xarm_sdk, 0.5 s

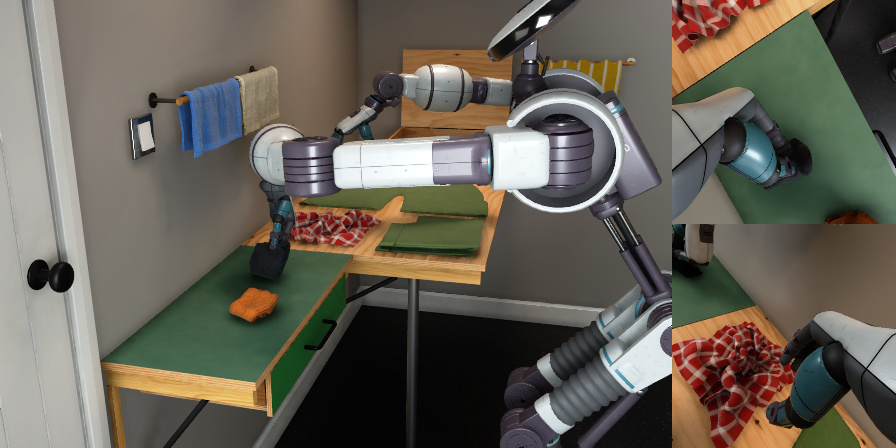R 676 -466 981, -1 0 -100, 91 42 -1, 60, tips 21 17 153, 30 98 154, 6 98 154. L 753 4 862, -5 74 -67, -5 67 74, 0, tips 21 -44 154, 29 -64 155, 3 -60 154. Base. Camera 105 1658 1491, 27 -91 -31, -96 -28 -2
right.set_servo_cartesian([675.5, -465.7, 980.6, -179.5, 0.0, 115.1])
right.set_gripper_position(432)
right.move_thumb(21.3, 17.2, 153.2)
right.move_index(29.7, 97.9, 154.2)
right.move_middle(6.1, 98.2, 154.1)
left.set_servo_cartesian([753.1, 4.3, 862.2, 132.4, 0.0, -175.9])
left.set_gripper_position(0)
left.move_thumb(20.5, -44.3, 154.0)
left.move_index(29.2, -63.9, 155.2)
left.move_middle(3.5, -59.6, 154.0)
base.move(0.0, 0.0, 0.0)

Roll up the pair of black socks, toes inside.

right.set_servo_cartesian([675.4, -465.0, 980.9, -179.5, 0.0, 115.1])
right.set_gripper_position(430)
right.move_thumb(21.4, 17.0, 153.0)
right.move_index(29.4, 98.1, 154.2)
right.move_middle(6.1, 98.0, 154.1)
left.set_servo_cartesian([753.3, 5.3, 862.2, 132.5, 0.1, -175.9])
left.move_thumb(26.2, -83.1, 136.5)
left.move_index(28.6, -38.8, 143.1)
left.move_middle(6.8, -49.5, 148.3)
base.move(0.0, 0.1, 0.0)
